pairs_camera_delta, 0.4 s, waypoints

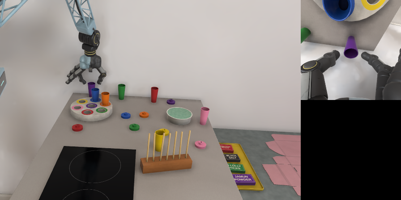R -331 -108 1537, -10 76 64, -99 -1 -15, 59, tips 0 -43 175, 30 125 157, 0 40 178, -30 124 157. Camera 687, 7 -90 -43

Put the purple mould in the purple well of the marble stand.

position x=-1 y=+14 z=+7 rotation rx=-0.9 ry=-0.1 rz=-0.2 grip=-13 thumb thumb_x=+0 thumb_y=+5 thumb_z=+0 index index_x=+0 index_y=-1 index_z=+1 middle middle_x=+0 middle_y=-8 middle_z=+0 ring ring_x=+0 ring_y=+0 ring_z=+0
